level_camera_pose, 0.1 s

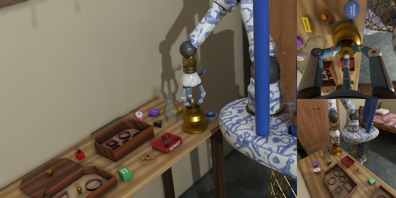R 89 845 1669, -1 100 0, 22 0 -98, 31, tips 0 -24 146, 21 12 145, -20 12 146. Base. Camera 978, -6 43 90, 99 13 0
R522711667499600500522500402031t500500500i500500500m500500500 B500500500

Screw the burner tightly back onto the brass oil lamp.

R522712667499600500476500403016t500522490i473485484m527484483
